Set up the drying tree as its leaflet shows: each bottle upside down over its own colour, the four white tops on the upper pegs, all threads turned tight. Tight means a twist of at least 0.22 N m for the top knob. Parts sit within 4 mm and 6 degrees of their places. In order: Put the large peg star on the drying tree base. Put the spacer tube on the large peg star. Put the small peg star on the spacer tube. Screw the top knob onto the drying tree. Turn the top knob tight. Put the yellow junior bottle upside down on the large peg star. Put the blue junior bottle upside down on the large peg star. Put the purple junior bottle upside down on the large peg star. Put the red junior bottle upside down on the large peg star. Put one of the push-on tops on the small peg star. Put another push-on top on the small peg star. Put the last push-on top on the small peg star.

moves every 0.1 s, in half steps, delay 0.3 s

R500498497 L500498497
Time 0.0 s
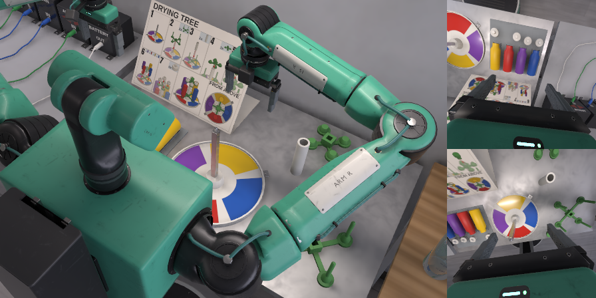C551 R526703452499600500583501445110e591660387 L428703498499600500416499555110e340662472

hold
L504500502503500497500
L509502508506500495500
L514504517511500494500
L520506525515500490500
L525506531520500486500
L529504539523502484500
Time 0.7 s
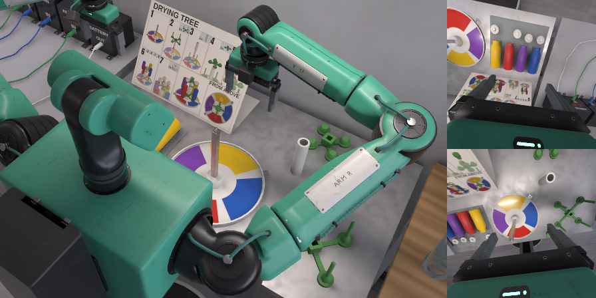C551 R526702452499600500583500445110e591660387 L430703500502600504416500555110e340663472

L533502548529502482500
L540500553534504478500e497506500
L545494556537508475500e497508500
L548484559540510476500e498508501
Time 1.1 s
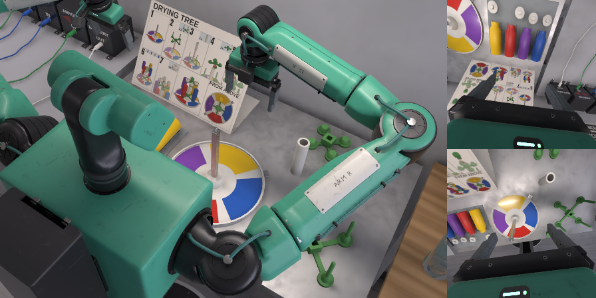C551 R526702452499600500583500445110e591660387 L435705508512598517417500555110e340664472

L551478557543514473500e497512500
L556468553547518472500
L558458546551522471500
L560448536553526470500
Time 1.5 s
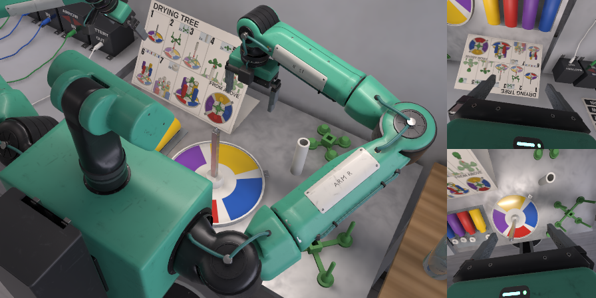C551 R526703452499600500583500445110e591660387 L444704521529586541420498560110e339666472

L562442522556532470500
L562434504557536472500e492514496
L560426488557538472500e492512496
L556420470554542472500e492516496
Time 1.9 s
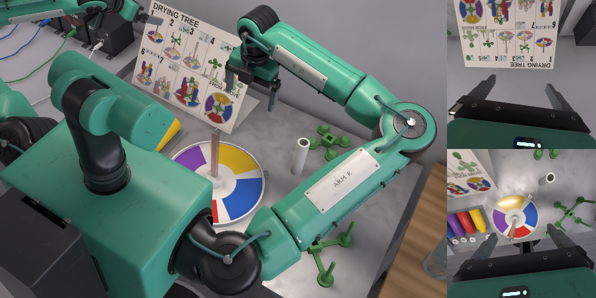C551 R526702452499600500583500445110e591660387 L459694531558554562433488573110e338671472

L546422455553544473500e491518495
L536424443550546475500e489516493
L527430432545550479500e489514493
L515442426540552483500
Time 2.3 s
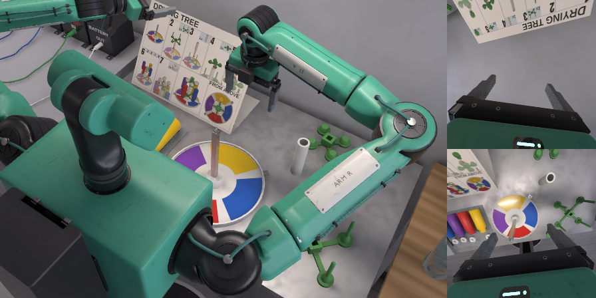C551 R526703452499600500583500445110e591660387 L471678526583515554453468582110e336674471

L502458423535552489500e492516493
L491476422532550498500e492520493
L483502421529550510500e491514492
L475522425528550519500e492510493
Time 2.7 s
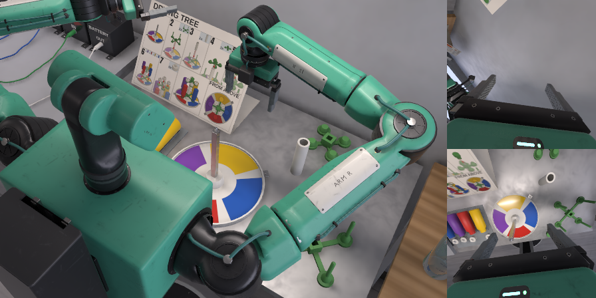C551 R526703452499600500583501445110e591660387 L475666512597492521478448583110e334677469

L469544430528546529500e496508495
L466570432531544539500e499504498
L464586439538542547500e503496503
L460598445544542552500e508494509
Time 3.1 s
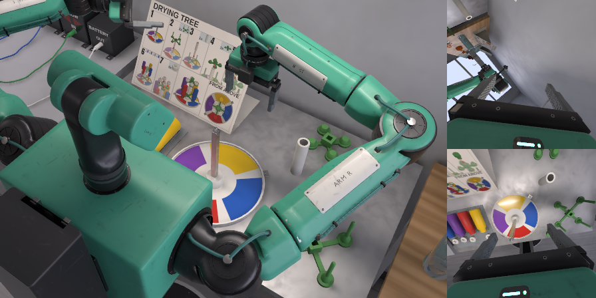C551 R526702452499600500583500445110e591660387 L471669498599501488510433574110e332679467

L454604453548542553500e513490513
L450602463553542552500
L446592474553542550500
L443582484553542550500
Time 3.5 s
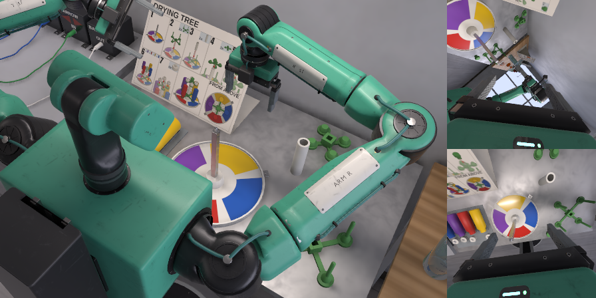C551 R526703452499600500583500445110e591660387 L461692485581546464558428538110e332680467

L445570496549542548500
L447554504545540543500
L450540512540534540500
L453530515537530537500
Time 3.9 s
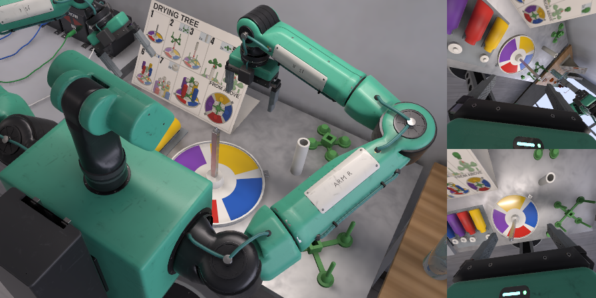C551 R526702452499600500583500445110e591660387 L449710482547583469585448490110e335676470

L460520517534526532500
L465512518527524527500
L471506515522518524500e516494513
L477502513518514519500
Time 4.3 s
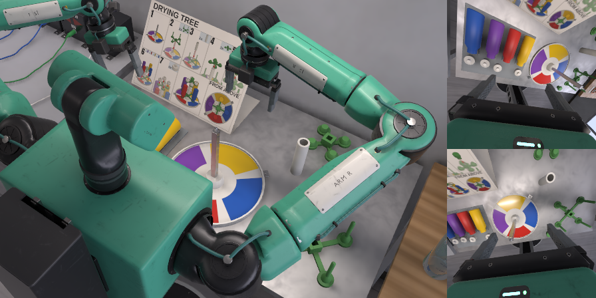C551 R526703452499600500583500445110e591660387 L439717485520597484589475462110e338673472

L483500508514510514500
L490498503508506509500
L496498501504502505500
hold
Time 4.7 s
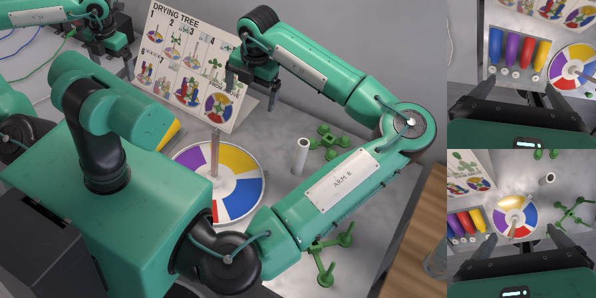C551 R526703452499600500583500445110e591660387 L433718489502600498585497448110e340672475

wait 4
L501496494
hold
L501496494
hold
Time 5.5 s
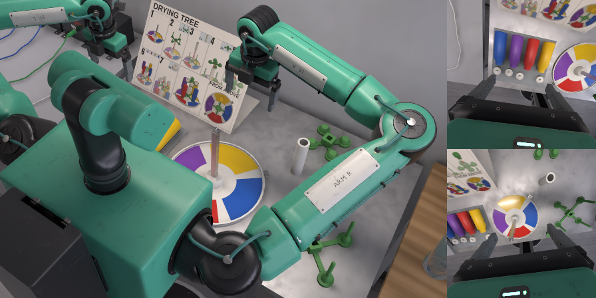C551 R526703452499600500583500445110e591660387 L432718490500600500585500447110e341671475

hold
R507506487500502500460
R514514473500506500460
R529524453500512500460
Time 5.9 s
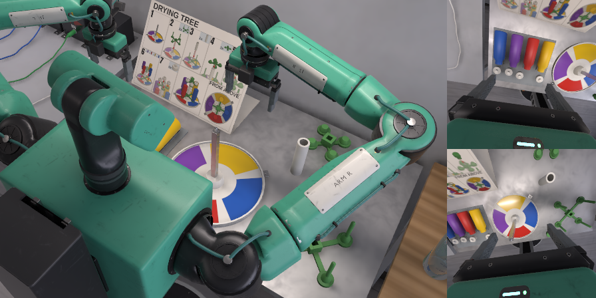C551 R526703452499600500583500445110e591660387 L433718489500600500585500447110e341671475

R540534434500516500460
R547544421500520500474
R550546418500520500500e546524414
R551546417500520500500
